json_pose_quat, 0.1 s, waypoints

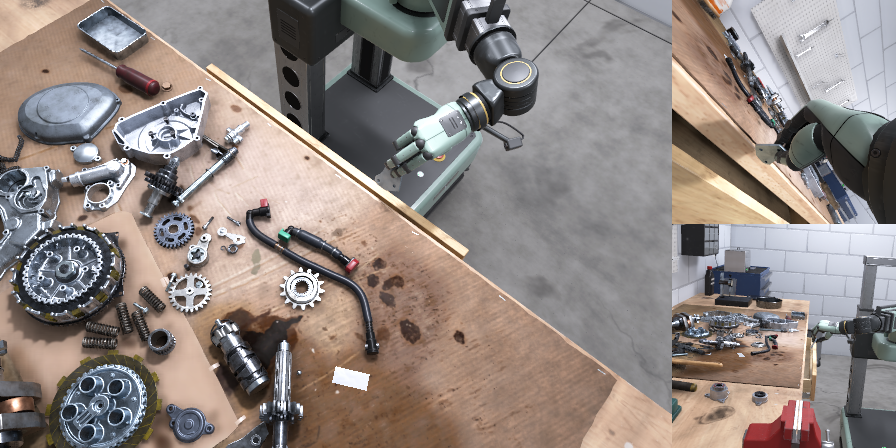R 320 -457 848, -47 -46 -76, 0 -86 52, 0, tips 15 38 124, 24 53 125, 6 53 125, -10 42 56. Camera 541 -900 1535, -29 37 -88, 75 66 3
{"arm": {"position": [0.320, -0.457, 0.848], "rotation": [0.260, 0.935, -0.065, -0.233], "gripper": 0.000, "thumb": [0.015, 0.038, 0.124], "index": [0.024, 0.053, 0.125], "middle": [0.006, 0.053, 0.125], "ring": [-0.010, 0.042, 0.056]}}

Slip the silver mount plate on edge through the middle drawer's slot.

{"arm": {"position": [0.320, -0.460, 0.804], "rotation": [0.265, 0.933, -0.065, -0.234], "thumb": [0.016, 0.050, 0.119], "index": [0.023, 0.047, 0.123], "middle": [0.006, 0.046, 0.121]}}
